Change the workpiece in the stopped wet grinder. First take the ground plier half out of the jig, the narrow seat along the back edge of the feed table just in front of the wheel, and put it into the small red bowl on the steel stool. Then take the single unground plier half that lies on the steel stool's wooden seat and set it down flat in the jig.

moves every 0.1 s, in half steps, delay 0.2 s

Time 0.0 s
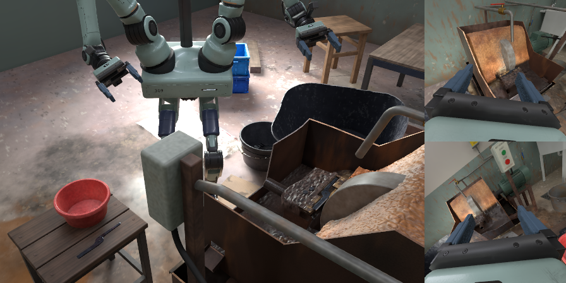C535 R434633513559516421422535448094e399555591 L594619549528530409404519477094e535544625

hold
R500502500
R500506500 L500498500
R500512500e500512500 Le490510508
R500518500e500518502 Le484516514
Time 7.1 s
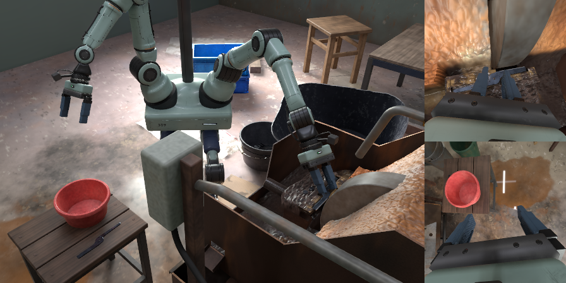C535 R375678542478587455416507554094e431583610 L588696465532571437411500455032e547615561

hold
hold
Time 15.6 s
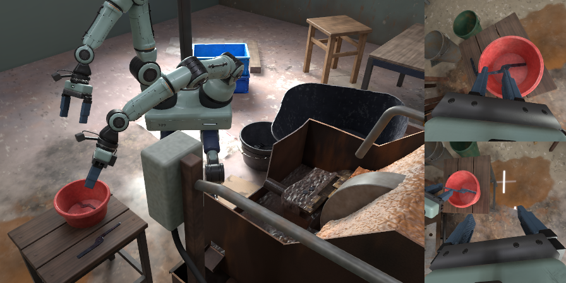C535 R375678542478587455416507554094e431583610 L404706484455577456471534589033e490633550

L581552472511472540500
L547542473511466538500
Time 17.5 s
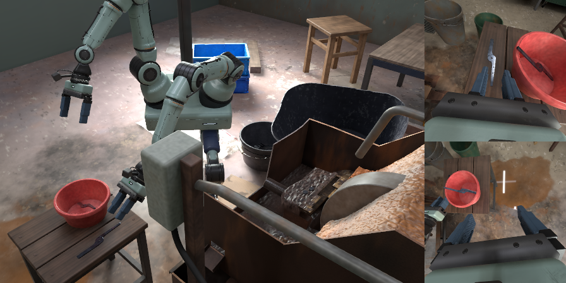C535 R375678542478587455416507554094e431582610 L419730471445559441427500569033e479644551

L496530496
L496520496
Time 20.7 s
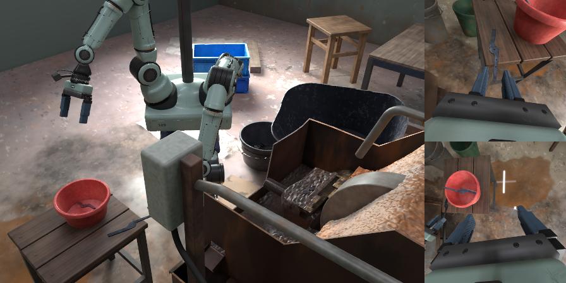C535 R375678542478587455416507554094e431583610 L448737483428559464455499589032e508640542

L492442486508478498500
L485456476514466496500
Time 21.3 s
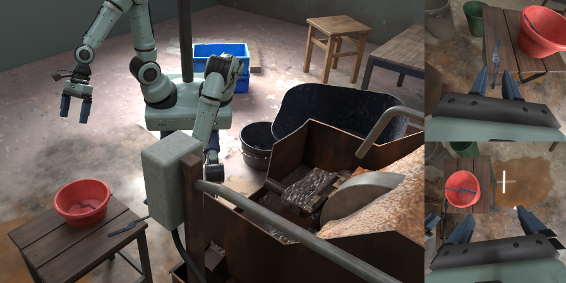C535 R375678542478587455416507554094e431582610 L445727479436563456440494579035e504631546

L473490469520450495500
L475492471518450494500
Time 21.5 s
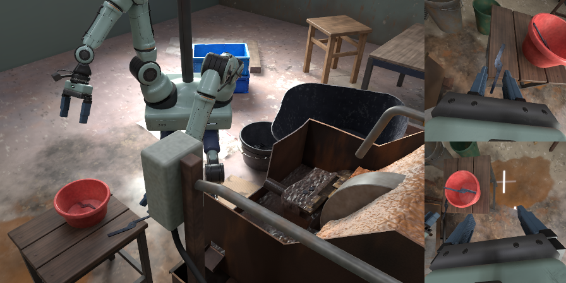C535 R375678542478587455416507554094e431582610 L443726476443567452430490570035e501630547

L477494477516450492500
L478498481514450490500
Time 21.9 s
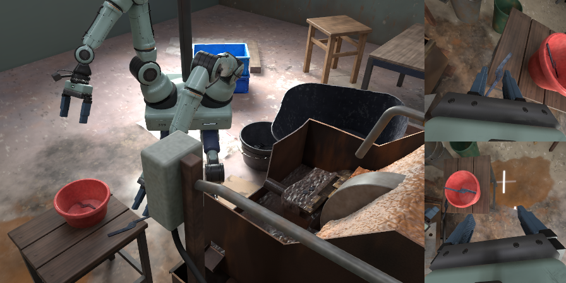C535 R375678542478587455416506554094e431582610 L439725472459574446413487548035e491630550

L482504498506448488500
L484506504502448488500
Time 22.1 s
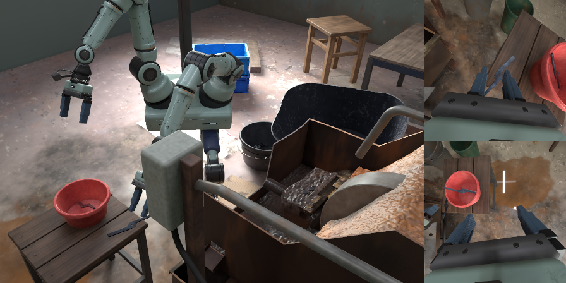C535 R375678542478587455416506554094e431582610 L437725471469577444407488535035e484631553

L486508510500448486500e423534536
L490510514498450486500e429540534
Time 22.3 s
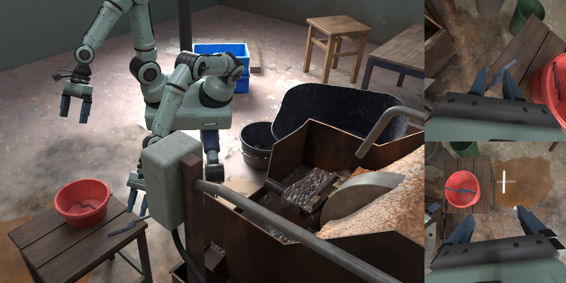C535 R375678542478587455416506554094e431582610 L436725471479579442403490521035e476633556

L492512518498452484500
L496508514498464488500
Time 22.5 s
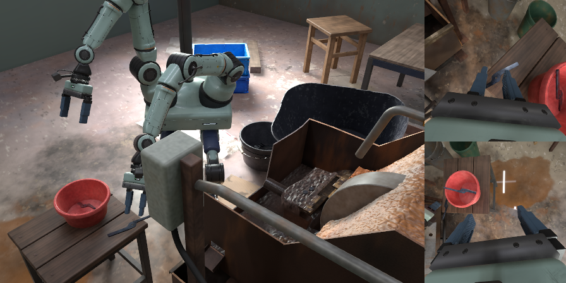C535 R375678542478587455416506554094e431582610 L435726472491579440400494507035e471636559

L496506510
hold
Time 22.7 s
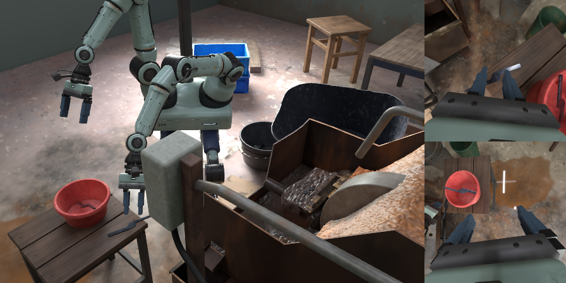C535 R375678542478587455416507554094e431583610 L434727473502579439400498494035e466640561

hold
hold
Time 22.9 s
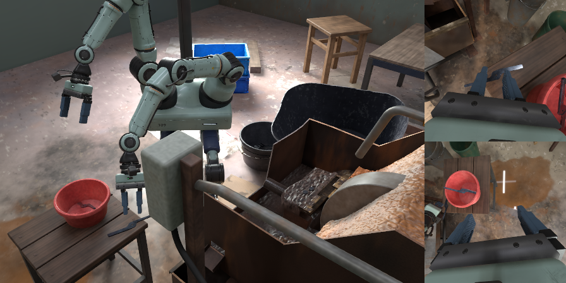C535 R375678542478587455416507554094e431583610 L434727474507579439401500488035e465641562

L494520492
L488538486500498500500
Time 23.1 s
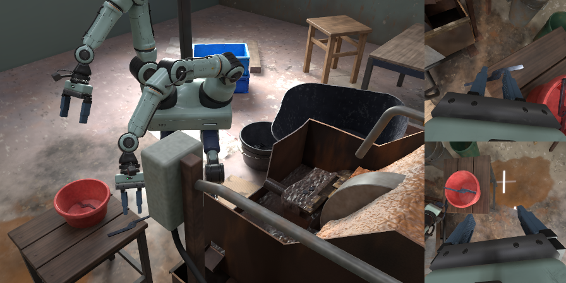C535 R375678542478586455416507554094e431583610 L434727474507579439401500488035e465641562

L488550484e503560478
L490548486e505556480
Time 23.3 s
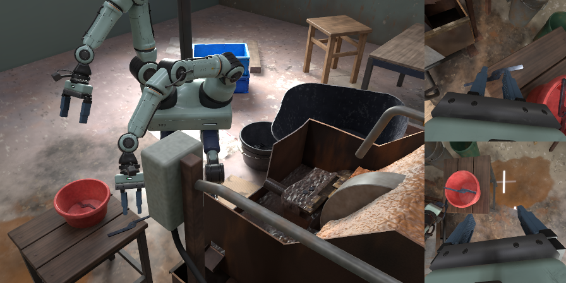C535 R375678542478586455416507554094e431583610 L433729473508579439401500488035e465643561

L496538490
L498530492
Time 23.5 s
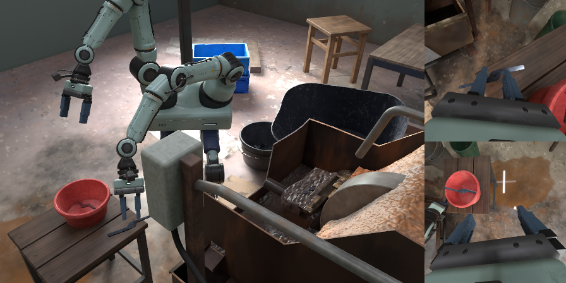C535 R375678542478587455416507554094e431583610 L432734472508579439401500487035e465648559

L500522494
L500516496
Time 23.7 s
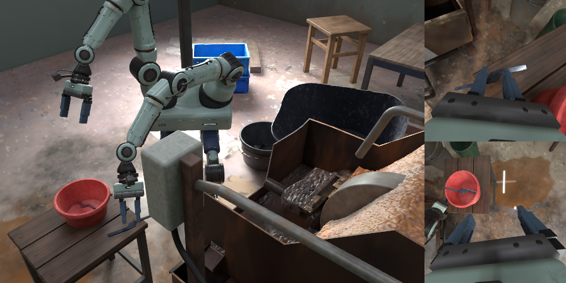C535 R375678542478587455416507554094e431583610 L432736471508579439401500487035e465651558

hold
hold
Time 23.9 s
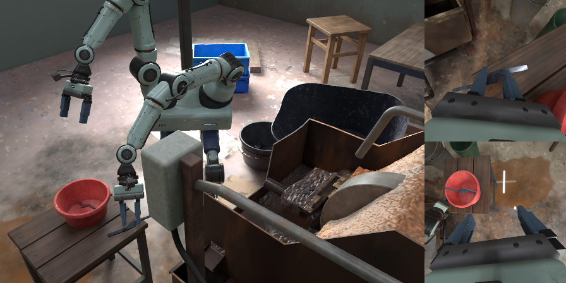C535 R375678542478586455416507554094e431583610 L432738470508579439401500487035e466653558

hold
L500506498500500500465
hold
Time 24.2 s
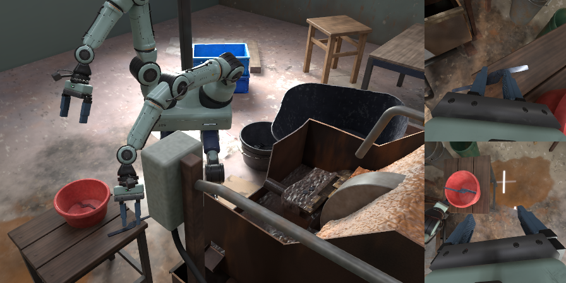C535 R375678542478586455416507554094e431583610 L432738470508579439401500487035e465653558

hold
hold
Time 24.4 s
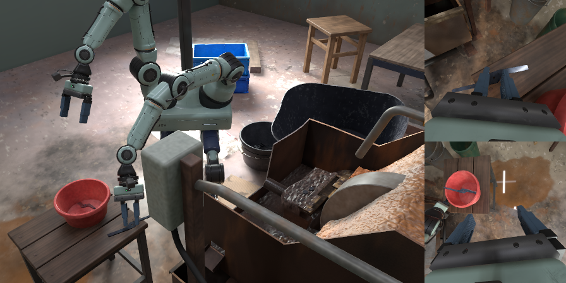C535 R375678542478586455416507554094e431583610 L432738470508579439401500487025e465653558

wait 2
L500498500
L500488502
L500474506
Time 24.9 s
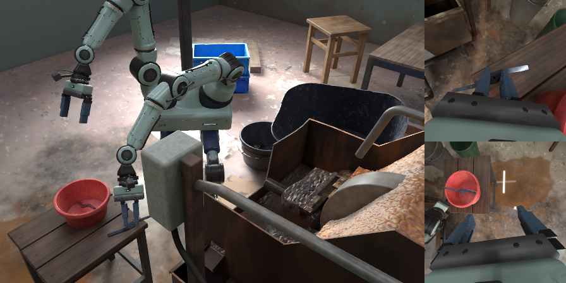C535 R375678542478586455416507554094e431583610 L432738470508579439401500487025e465653558

L500454510
L498432516
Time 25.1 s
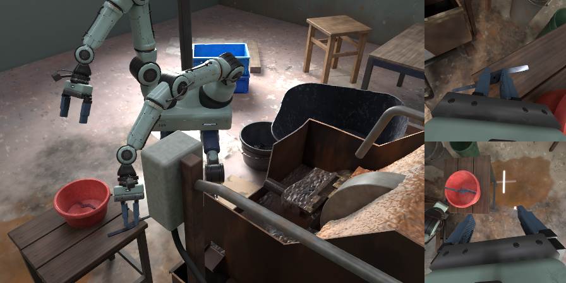C535 R375678542478587455416507554094e431583610 L432737470508579439401500487025e466652558

L504410518500502500500
L526394517500510502500
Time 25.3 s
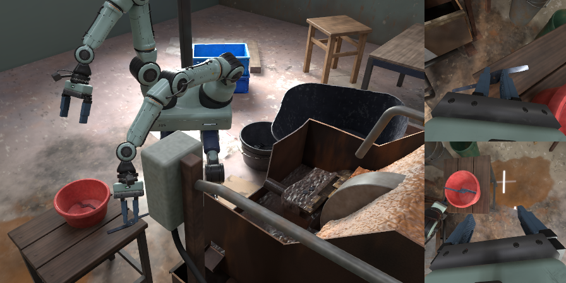C535 R375678542478587455416507554094e431583610 L432732471508579439401500487025e466647559

L556388511498518504500
L588396506498526506500e576360518
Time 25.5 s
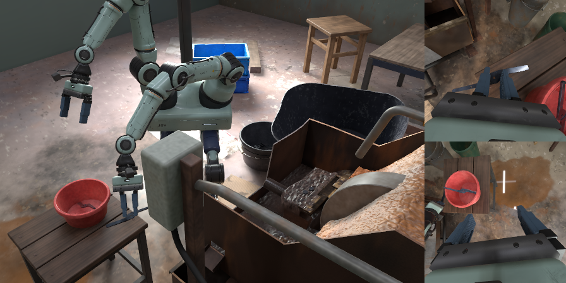C535 R375678542478587455416507554094e431583610 L433724473507579439401500488025e467640561

L606406505498532508500e596368514
L618416503498536508500e614382511
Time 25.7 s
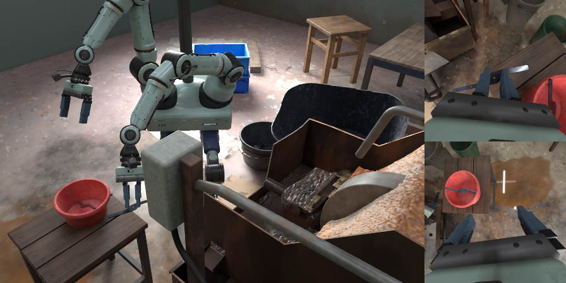C535 R375678542478587455416507554094e431583610 L439715473502578438400498495025e472628562

L624420503498538508500e636398503
L626424503498538508500
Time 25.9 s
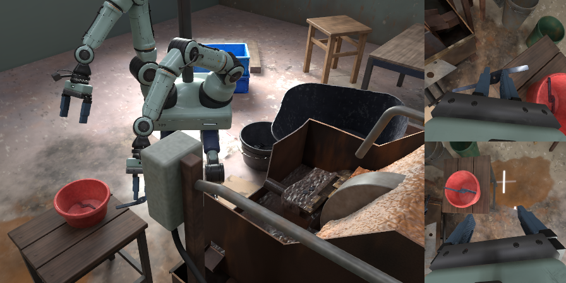C535 R375678542478587455416507554094e431583610 L447708474494578437400496504025e480618563

L628426503498536508500
L630428503498530506500
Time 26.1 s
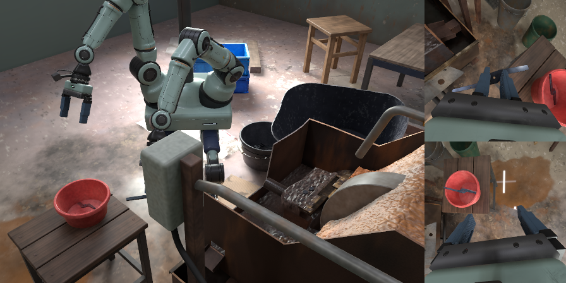C535 R375678542478587455416507554094e431583610 L457702474486577438401494515025e492611563

L634430503498524506500
L638432506498516504500
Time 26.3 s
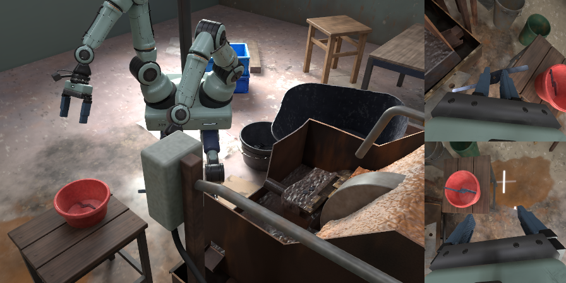C535 R375678542478587455416507554094e431583610 L467697474479577439403492524025e507606563

L642436506
L644442508498500502500
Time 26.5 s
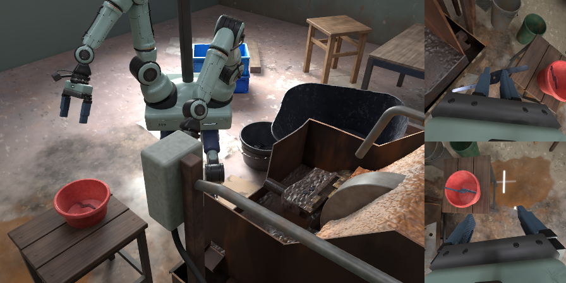C535 R375678542478587455416507554094e431583610 L478692475474576440405491529025e522604564

L646450508500494500500
L648458510500486498500
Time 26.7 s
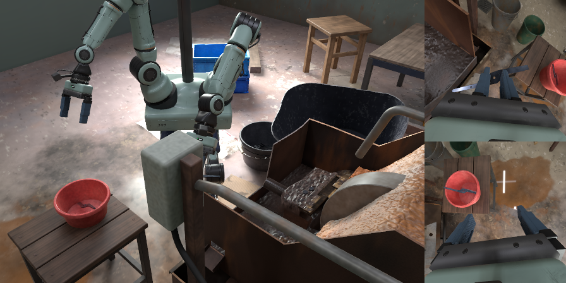C535 R375678542478587455416507554094e431583610 L489687475473576440405490530025e534603567

L652462510502480498500
L654466512502472496500
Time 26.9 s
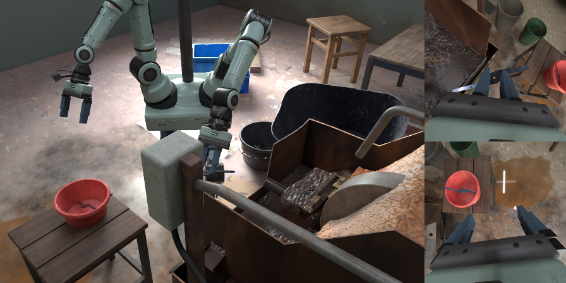C535 R375678542478587455416507554094e431583610 L501683476475576439404490528025e541602572

L658470512502466496500
L658474514502460494500
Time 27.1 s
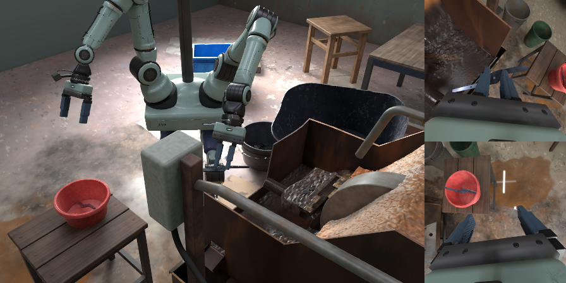C535 R375678542478587455416507554094e431583610 L513680477479576438403491521025e545600576

L662478516504454494500
L662478516504452494500
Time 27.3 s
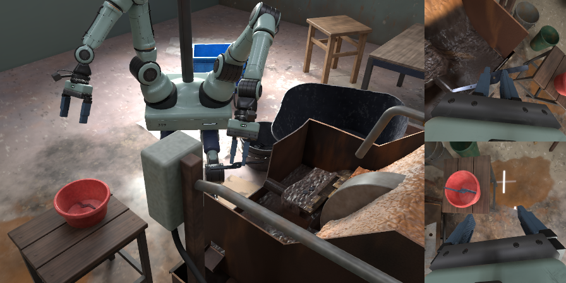C535 R375678542478587455416507554094e431583610 L525678478487577437401492511025e546599580

L662480518504448494500
L664482516504448494500
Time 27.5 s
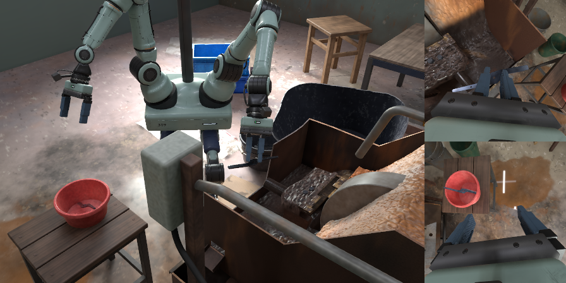C535 R375678542478587455416507554094e431583610 L538677479496578437400493498025e547597583

L662486514504448492500
L662494504504450492500
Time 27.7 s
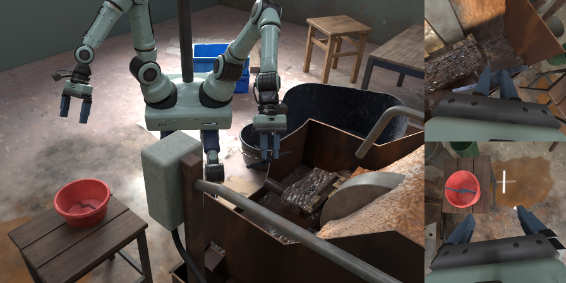C535 R375678542478587455416507554094e431583610 L551675480506578438401495484025e547597584

L656508492504454492500
L635534469502464494500
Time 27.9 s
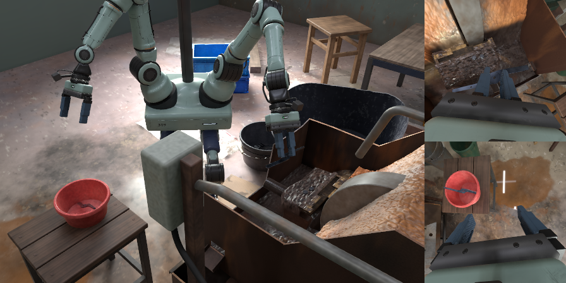C535 R375678542478586455416507554094e431583610 L563674481516579440404497471025e548597584

L609558447502476496500
L576570434500488498500e514568418
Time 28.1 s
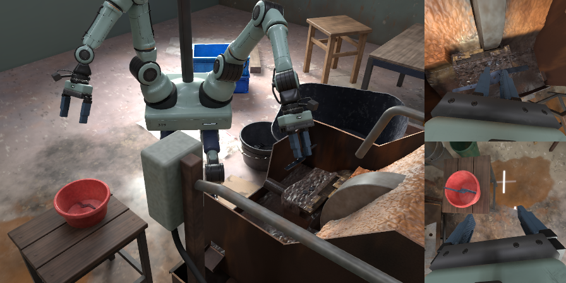C535 R375678542478586455416507554094e431583610 L575676480524579444409499460025e550600581

L552572435
L531562447
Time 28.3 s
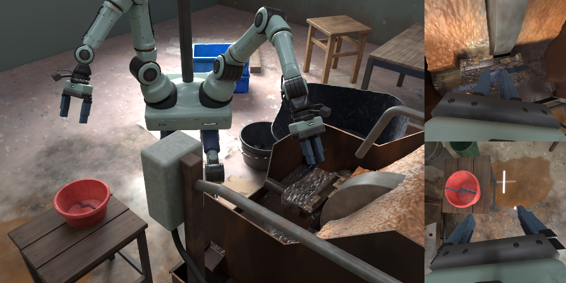C535 R375678542478586455416507554094e431583610 L583681475527579446411500455025e551605574

L517550458
L511532474
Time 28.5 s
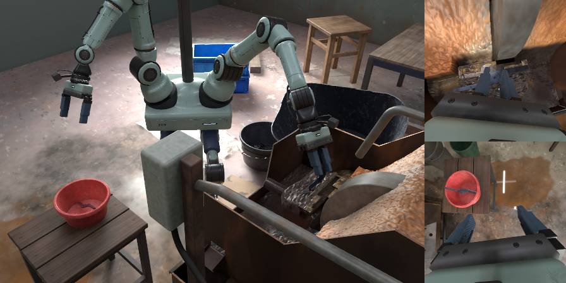C535 R375678542478586455416507554094e431582610 L586686470528579446411500455025e552610569

hold
hold
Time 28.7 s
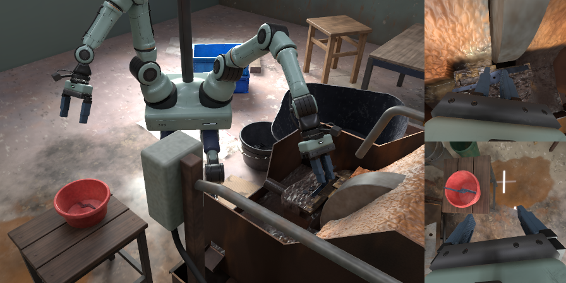C535 R375678542478587455416507554094e431582610 L587690468528579445411500455025e553613566

hold
hold
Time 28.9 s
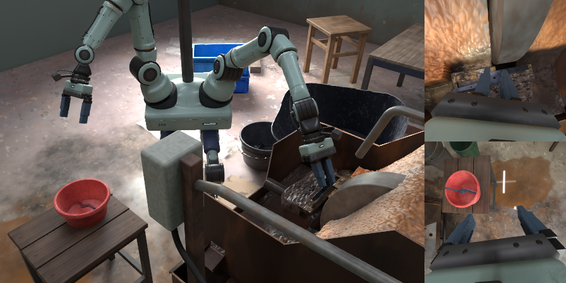C535 R375678542478587455416507554094e431582610 L587690467528579445411500455025e553614565

L502512494
L504524490500498500500
L506532488
L506534490
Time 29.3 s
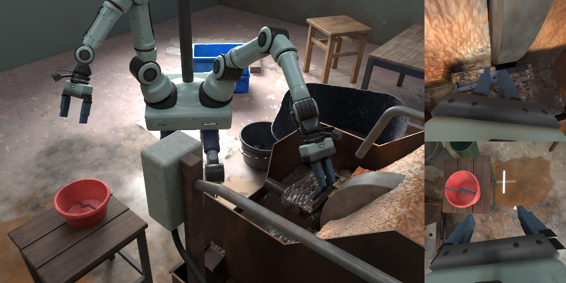C535 R375678542478587455416507554094e431582610 L587691467528579445411500455025e553615565

L504526494498500500500
L504524498
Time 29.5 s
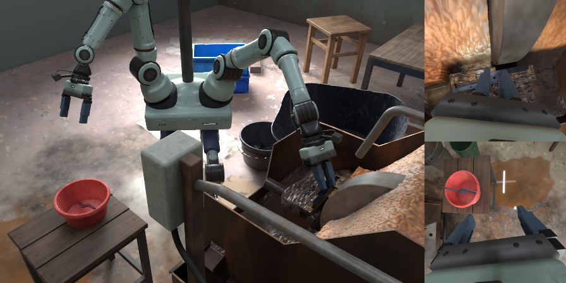C535 R375678542478587455416507554094e431582610 L588694466528579446411500454025e553617563

L502518500
L500514500
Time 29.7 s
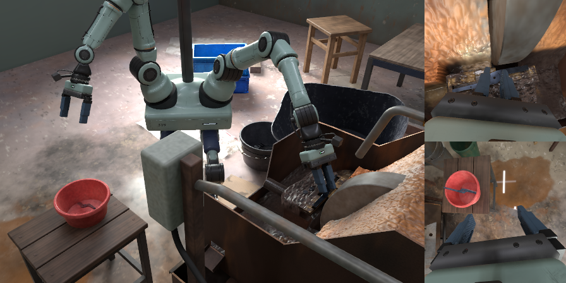C535 R375678542478587455416507554094e431582610 L588696465528579445411500454025e553618562

hold
hold
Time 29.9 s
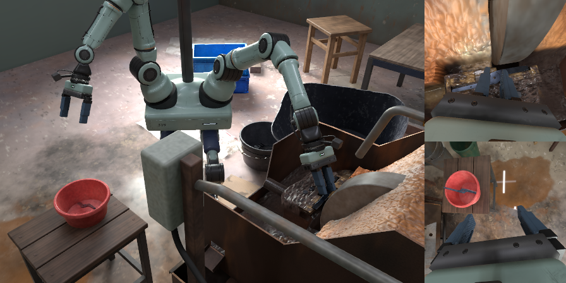C535 R375678542478587455416507554094e431582610 L588698465528579445411500454025e553618562

hold
L500506500502500500510
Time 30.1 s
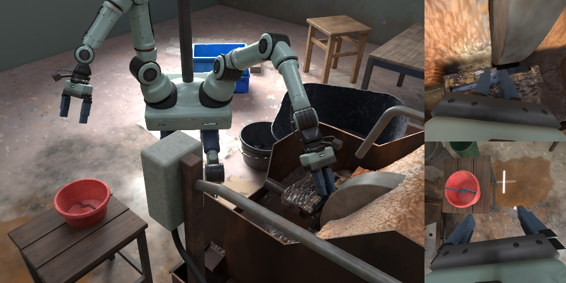C535 R375678542478586455416507554094e431582610 L588698465528578445411500454025e553618562

L500506500502500500505
hold
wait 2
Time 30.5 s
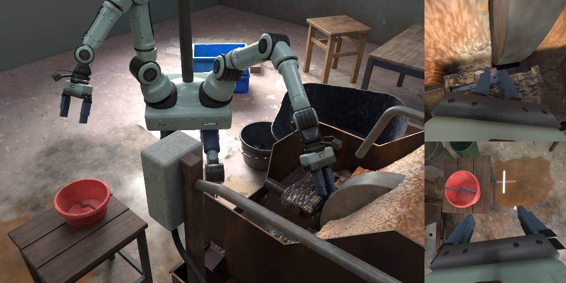C535 R375678542478586455416507554094e431582610 L588698465528578445411500454025e553618562

hold
L496502500
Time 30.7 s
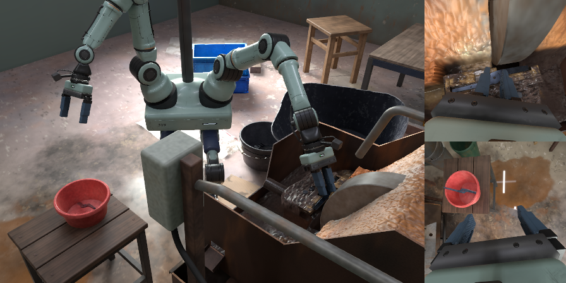C535 R375678542478586455416507554094e431582610 L589698465529578445411500454029e553619562

L496494500
L496484502
L494470506
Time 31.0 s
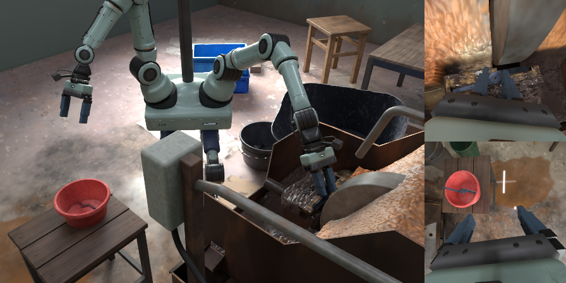C535 R375678542478587455416507554094e431582610 L589698465529578445411500454029e553619562

L492454514
L487444526500500502500
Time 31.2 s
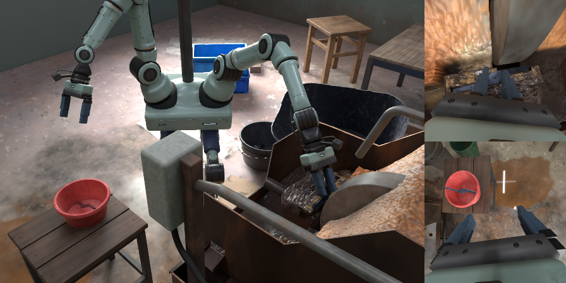C535 R375678542478587455416507554094e431582610 L588697465528579445411500454030e553618563

L477432543502500502517
L468420561504500502500
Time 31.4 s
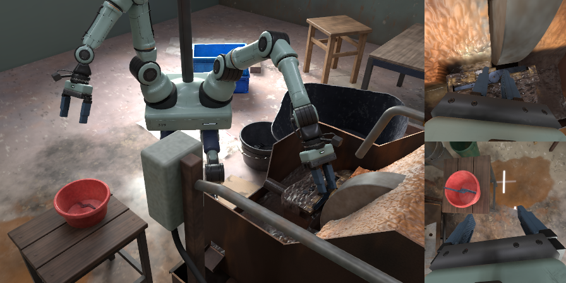C535 R375678542478587455416506554094e431582610 L588693466528579445411500454030e553615565

L460410577506500502535
L456408587508500504500
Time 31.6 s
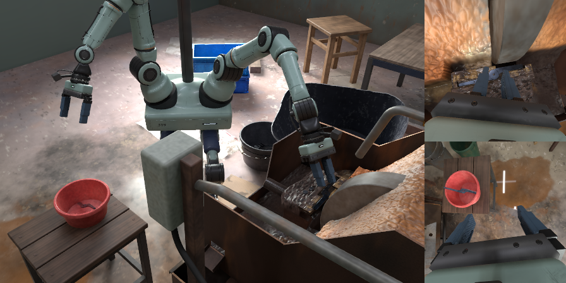C535 R375678542478587455416506554094e431582610 L586688469528579445411500454046e552610569

L456412587508500504524
L458420579508500504500
